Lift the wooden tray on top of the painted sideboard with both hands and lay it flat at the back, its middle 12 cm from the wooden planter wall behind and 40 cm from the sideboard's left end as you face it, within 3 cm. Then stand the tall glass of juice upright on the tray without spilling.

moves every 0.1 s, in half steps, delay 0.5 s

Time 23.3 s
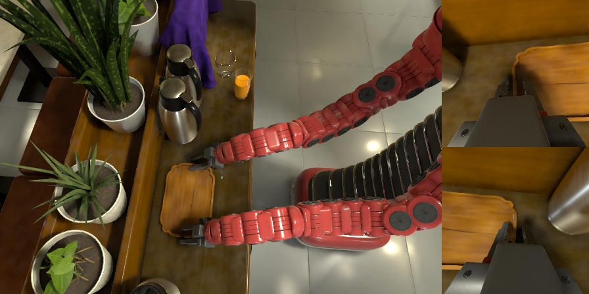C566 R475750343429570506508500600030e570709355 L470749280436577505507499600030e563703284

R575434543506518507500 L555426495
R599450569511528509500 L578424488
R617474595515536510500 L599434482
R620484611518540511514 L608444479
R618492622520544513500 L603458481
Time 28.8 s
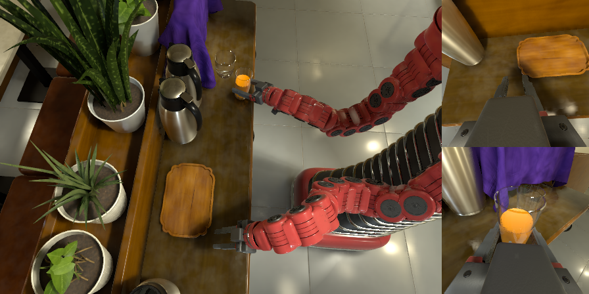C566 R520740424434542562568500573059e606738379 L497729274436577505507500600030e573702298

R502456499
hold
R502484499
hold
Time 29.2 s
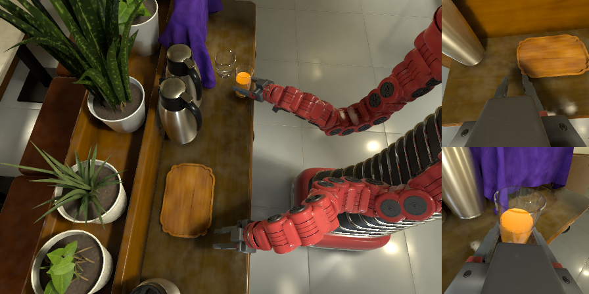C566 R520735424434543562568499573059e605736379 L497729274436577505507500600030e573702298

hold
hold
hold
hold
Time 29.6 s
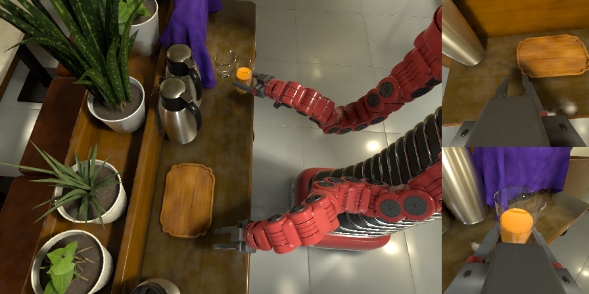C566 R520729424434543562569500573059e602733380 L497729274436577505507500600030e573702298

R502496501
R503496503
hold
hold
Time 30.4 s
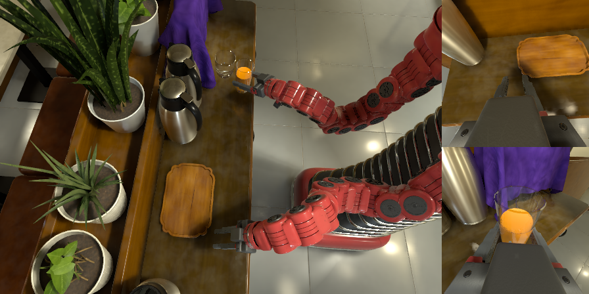C566 R520729424434542562568500573059e601733380 L497729274436577505507500600030e573702298

R492494467500498500500
R488494451500494500500
R482496430501490502500
R476496409499484502500
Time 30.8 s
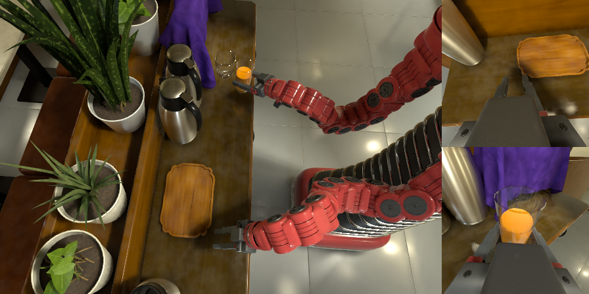C566 R520729424434542562568500573059e601733380 L497729274436577505507500600030e573702298

R470496388499476502500
R462494369500468500500
R458494356500462500500
R458496348500456500500
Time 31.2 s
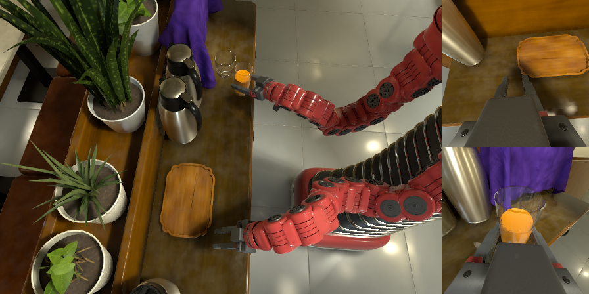C566 R518729419433543561567499574059e601732378 L497729274436577505507500600030e573702298

R457498344500452500500
R457498344500450500500
R455498344500448500500
R456498346498446501500
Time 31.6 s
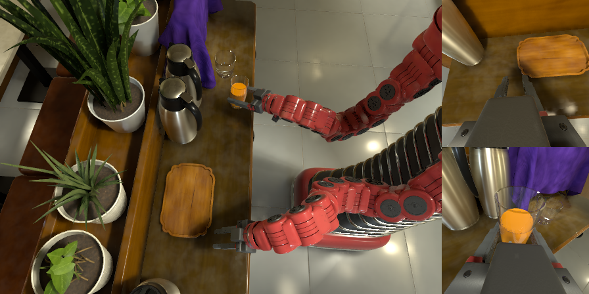C566 R513729402426542553558500582059e601732371 L497729274436577505507500600030e573702298

R454498347498446501500
R450494348499446502500
R446494349500446500500
R442496350500446500500
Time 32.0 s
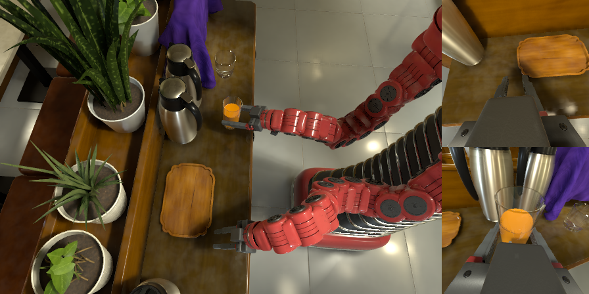C566 R505728379416542533537499593059e601731363 L497729274436577505507500600030e573702298

R439498353500450500500
R434496359498452501500
R433496369498458501500
R433498382498464501500
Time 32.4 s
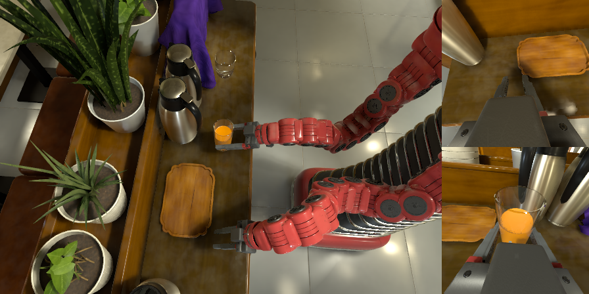C566 R497729355410542509510500600059e599729358 L497729274436577505507500600030e573702298

R433494399498470501500
R435496413498478501500
R440500428498484501500
R445506439
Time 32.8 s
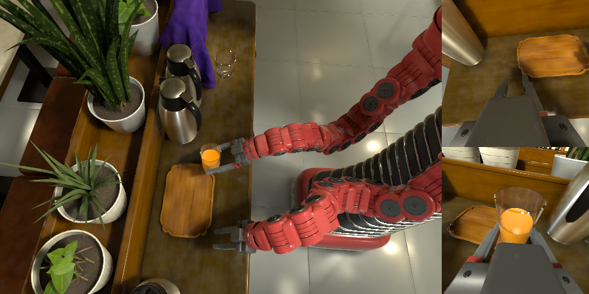C566 R487730332411543486484499599059e592724355 L497729274436577505507500600030e573702298

R459522460500496500500
R474532476
R489538491
R496534499
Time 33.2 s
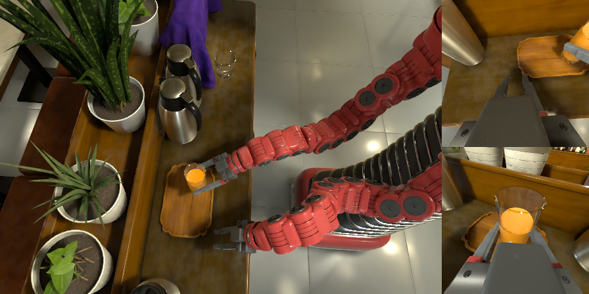C566 R476730316414542472469500595059e581717353 L497729274436577505507500600030e573702298

R499526502
R501518502
hold
hold
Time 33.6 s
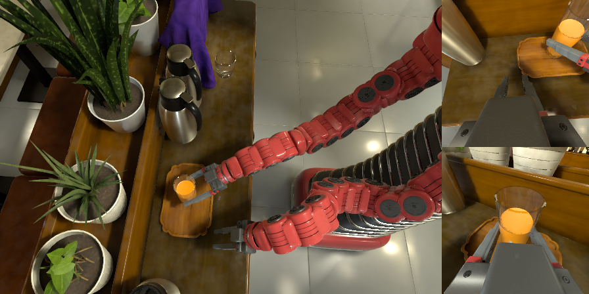C566 R469733309415542470467500594059e573711351 L497729274436577505507500600030e573702298

hold
hold
hold
R503500503499500498521
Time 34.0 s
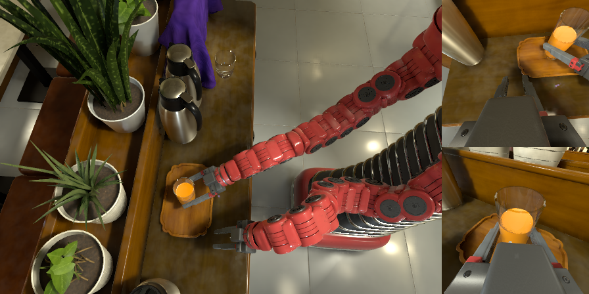C566 R468738309415542470467500594059e572712351 L497729274436577505507500600030e573702298

hold
hold
hold
hold
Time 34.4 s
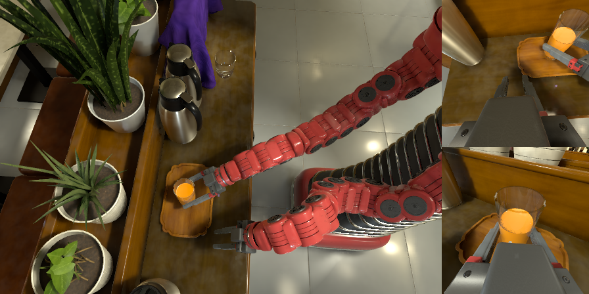C566 R468738309414542470467499594059e572712351 L497729274436577505507500600030e573702298

hold
R507496502
R512494505
R523492508
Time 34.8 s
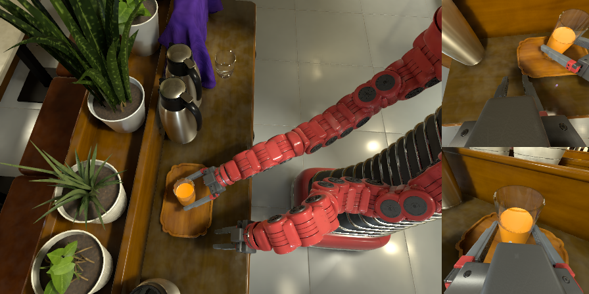C566 R468739309415543470467500594079e572712351 L497729274436577505507500600030e573702298

R537486514
R554478520
R572474527
R589466535
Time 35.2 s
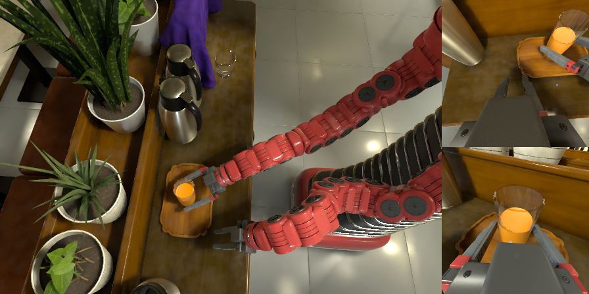C566 R469739309415543470467500594080e572712351 L497729274436577505507500600030e573702298

R603454539
R607448540
R600448538
R582452532
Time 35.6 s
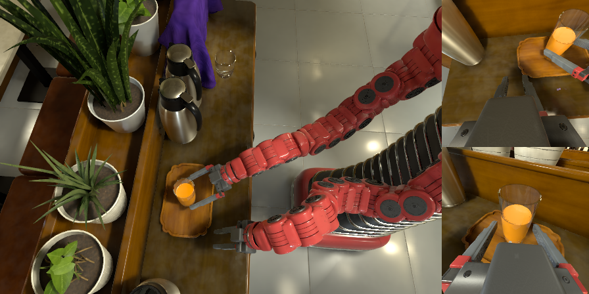C566 R474737311415543470466500594080e577716351 L497729274436577505507500600030e573702298

R561462524
R538472516
R522486510
hold
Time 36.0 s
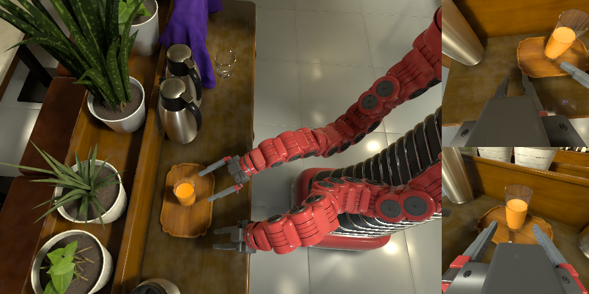C566 R489731316415543469466500594080e589722352 L497729274436577505507500600030e573702298

hold
hold
R502496501
hold
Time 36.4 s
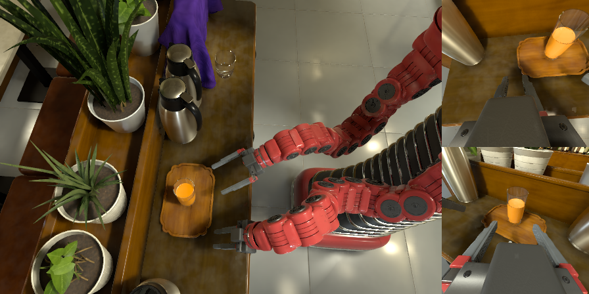C566 R499725319415543469466500594080e596724352 L497729274436577505507500600030e573702298

hold
hold
hold
hold
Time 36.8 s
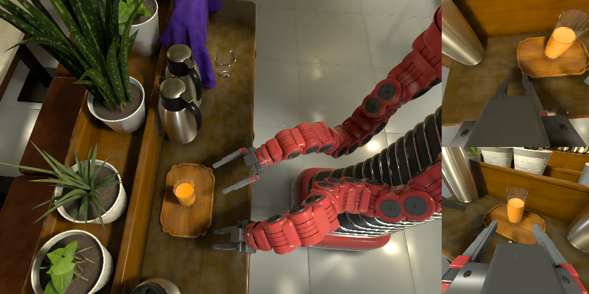C566 R499725320415543470466500594080e597724352 L497729274436577505507500600030e573702298

hold
hold
hold
hold
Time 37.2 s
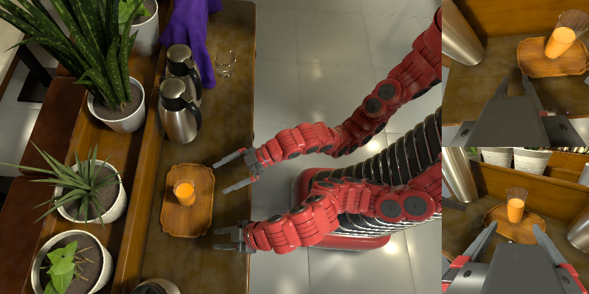C566 R499725320415543470466500594080e597724352 L497729274436577505507500600030e573702298

done
